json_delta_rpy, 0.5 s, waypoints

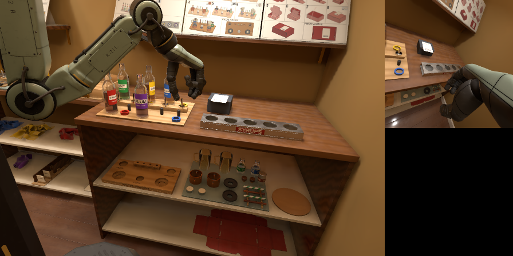R 414 -131 216, 2 -1 -100, 96 -27 2, 39, tips 20 27 149, 31 85 150, 8 85 150, -13 48 80. Base. Camera -76 -617 439, 66 60 -45, 69 -72 4

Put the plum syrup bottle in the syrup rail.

{"arm": {"position": {"x": 36.4, "y": 187.5, "z": 12.0}, "rotation": {"roll": 0.3, "pitch": -0.8, "yaw": -0.6}, "thumb": {"thumb_x": 0.1, "thumb_y": -0.5, "thumb_z": 0.3}, "index": {"index_x": 0.0, "index_y": -0.3, "index_z": 0.1}, "middle": {"middle_x": 0.0, "middle_y": -0.4, "middle_z": 0.0}, "ring": {"ring_x": -0.3, "ring_y": 0.0, "ring_z": -0.1}}, "base": {"forward": 0.2, "left": 0.0, "turn_left": 0.0}}
